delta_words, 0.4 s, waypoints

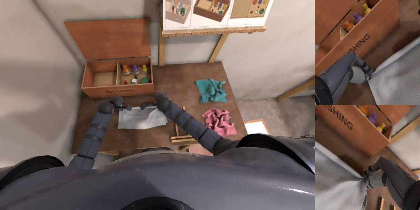R 2 754 341, 1 100 -5, -16 5 99, 0, tips 15 39 125, 24 50 126, 6 51 126, -10 43 56, -22 42 51. L -225 755 321, 0 100 -5, 2 -5 -100, 0, tips 14 -34 125, 24 -46 124, 6 -50 126, -10 -43 56, -22 -42 51. Base. Head -6 66. Camera 781, 0 91 41, 100 0 0

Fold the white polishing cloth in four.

R down 1 away 2 tipaway 0t501512496i498493498m500496498r500500500l500500500 L down 1 away 1t502484495i498504498m499506497r500500500l500500500 B500500500
